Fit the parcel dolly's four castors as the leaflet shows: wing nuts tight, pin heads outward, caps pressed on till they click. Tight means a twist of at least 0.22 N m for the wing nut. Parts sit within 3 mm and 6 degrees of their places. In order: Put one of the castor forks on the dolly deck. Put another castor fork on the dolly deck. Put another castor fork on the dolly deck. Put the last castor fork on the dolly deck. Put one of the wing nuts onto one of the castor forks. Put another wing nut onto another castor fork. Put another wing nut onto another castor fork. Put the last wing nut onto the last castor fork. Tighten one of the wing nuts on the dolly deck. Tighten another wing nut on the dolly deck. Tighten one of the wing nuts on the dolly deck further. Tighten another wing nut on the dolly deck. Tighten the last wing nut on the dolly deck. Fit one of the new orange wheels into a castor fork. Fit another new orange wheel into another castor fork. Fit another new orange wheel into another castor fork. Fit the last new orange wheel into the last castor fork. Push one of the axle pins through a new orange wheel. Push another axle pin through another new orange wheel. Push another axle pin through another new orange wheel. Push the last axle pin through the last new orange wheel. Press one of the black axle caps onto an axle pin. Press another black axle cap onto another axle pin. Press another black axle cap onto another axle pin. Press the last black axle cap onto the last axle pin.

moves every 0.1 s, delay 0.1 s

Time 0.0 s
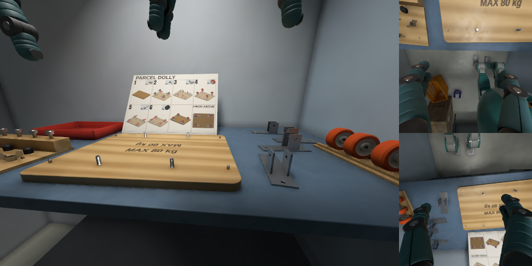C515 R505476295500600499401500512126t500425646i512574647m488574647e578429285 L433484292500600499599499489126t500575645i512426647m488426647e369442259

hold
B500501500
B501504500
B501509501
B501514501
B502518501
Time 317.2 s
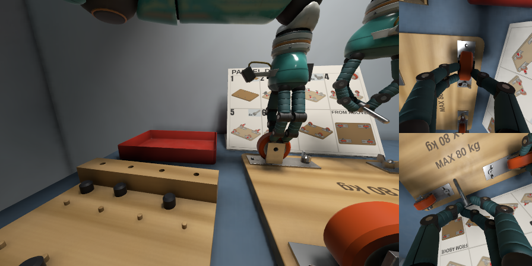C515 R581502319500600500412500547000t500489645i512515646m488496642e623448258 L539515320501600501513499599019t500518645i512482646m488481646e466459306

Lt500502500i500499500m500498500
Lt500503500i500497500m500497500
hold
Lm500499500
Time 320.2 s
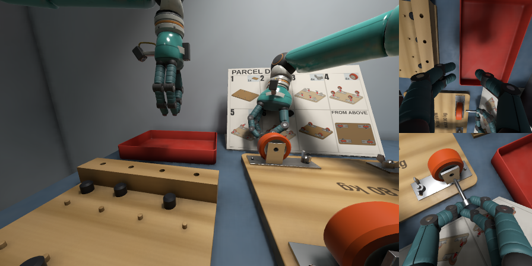C515 R544524340465585460416491554000t500489645i512515646m488496642e584470291 L482503331500600500513500599035t500527646i512474647m488475646e413454305

hold
hold
R499500498499499500500
R499501495498498501500
R499501496498499501500
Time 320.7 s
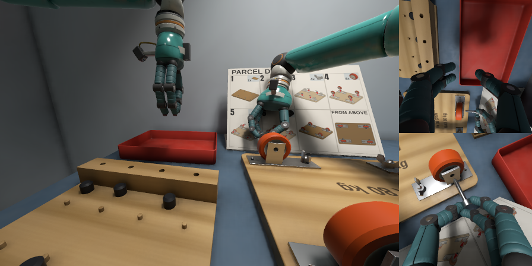C515 R544524339466585459416491553000t500489645i512515646m488496642e584470291 L482503331500600500513500599035t500527646i512474647m488475646e414454305

hold
hold
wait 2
R500500498
R500500495
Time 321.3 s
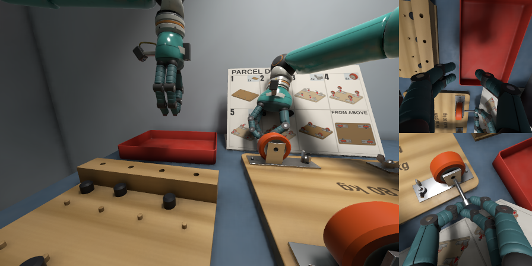C515 R543525338465584458416492553000t500489645i512515646m488496642e584470291 L482503331500600500513500599035t500527646i512474647m488475646e414454305

R500500494
R499500495
hold
hold
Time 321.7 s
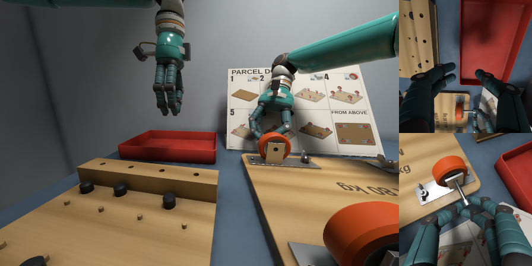C515 R543525336465584458416492553000t500489645i512515646m488496642e587470290 L482503331500600500513500599035t500527646i512474647m488475646e414454305

hold
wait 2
R500500496
R499500491
R498500488e513496495
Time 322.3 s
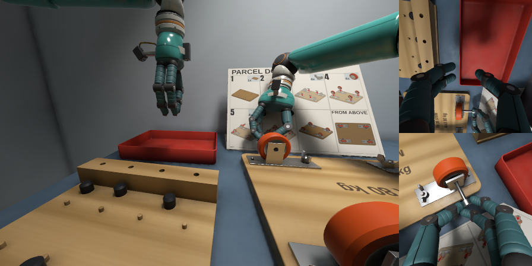C515 R543525335465584458416492553000t500489645i512515646m488496642e588470290 L482503331500600500513500599035t500527646i512474647m488475646e414454305

R498499488
R498499488
R499500489
R500500493
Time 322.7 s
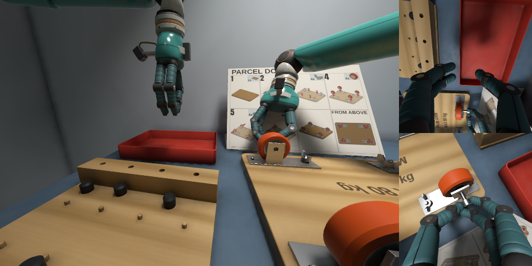C515 R542525330465584458416492553000t500489645i512515646m488496642e594469287 L482503331500600500513500599035t500527646i512474647m488475646e414454305

hold
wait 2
Rt500508497i500488496m500498499
Rt500501500i500499500m500499500
Rt500499500i500501500m500502500
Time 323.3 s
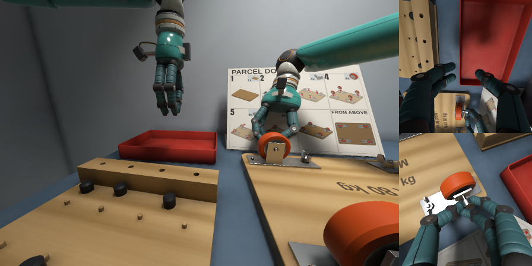C515 R542525329465584458416492553000t500489645i512516646m488496642e595469286 L482503331500600500513500599035t500527646i512474647m488475646e414454305

Rt500497500i500502500m500503500
Rt500496499i500503499m500504500
Rt500492500i500507500m500513502
Rm500517503
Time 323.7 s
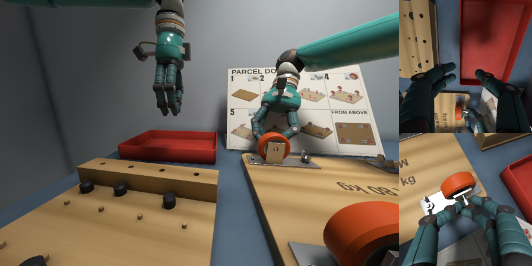C515 R542525329465584458416492553006t500485645i512518647m488499642e595469286 L482503331500600500513500599035t500527646i512474647m488475646e414454305

Ri500503500m500516503
Ri500498500m500511502
Ri500496500
Ri500497500m500504501
